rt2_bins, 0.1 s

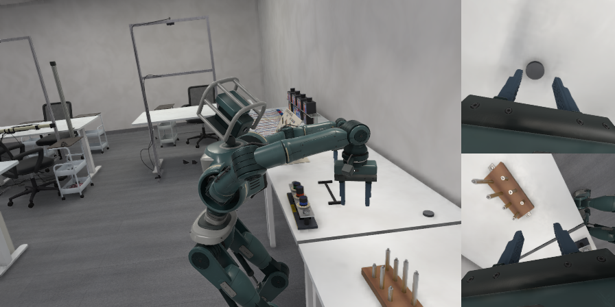R 500 -315 267, 1 1 -100, -100 3 -1, 55. L 461 587 51, -1 -2 -100, -83 -56 2, 55. Base. Camera 460 -1242 747, -32 89 -32, 95 30 -11

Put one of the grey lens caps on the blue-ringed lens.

0 128 128 128 128 128 128 127 129 129 127 128 127 129 127 128 128 128
